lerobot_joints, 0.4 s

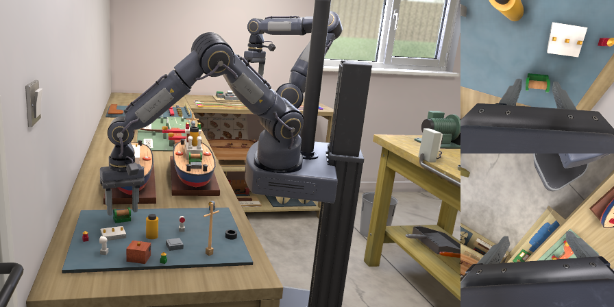R joints -9 -23 -28 108 -29 86 8, 228 -420 324, 0 1 -100, 43 90 1, 110. L joints 35 41 2 82 -25 48 -72, 465 477 44, 0 0 -100, 81 58 0, 59. Torso joints 552. Base. Camera 4 1571 563, 15 -95 -28, -98 -17 6
{"right_j1.pos": -9.1, "right_j2.pos": -23.1, "right_j3.pos": -28.4, "right_j4.pos": 108.1, "right_j5.pos": -29.5, "right_j6.pos": 86.3, "right_j7.pos": 7.8, "right_grip.pos": 100, "left_j1.pos": 34.5, "left_j2.pos": 41.3, "left_j3.pos": 2.2, "left_j4.pos": 82.5, "left_j5.pos": -24.9, "left_j6.pos": 47.7, "left_j7.pos": -71.8, "left_grip.pos": 54, "t1.pos": 552.0, "forward.pos": 0.0, "left.pos": 0.0, "turn_left.pos": 0.0}

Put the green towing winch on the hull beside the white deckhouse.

{"right_j1.pos": -9.1, "right_j2.pos": -23.1, "right_j3.pos": -28.4, "right_j4.pos": 108.1, "right_j5.pos": -29.5, "right_j6.pos": 86.3, "right_j7.pos": 7.8, "right_grip.pos": 100, "left_j1.pos": 34.8, "left_j2.pos": 43.4, "left_j3.pos": 1.8, "left_j4.pos": 82.2, "left_j5.pos": -25.3, "left_j6.pos": 45.6, "left_j7.pos": -71.5, "left_grip.pos": 54, "t1.pos": 552.1, "forward.pos": 0.3, "left.pos": 0.0, "turn_left.pos": 0.0}
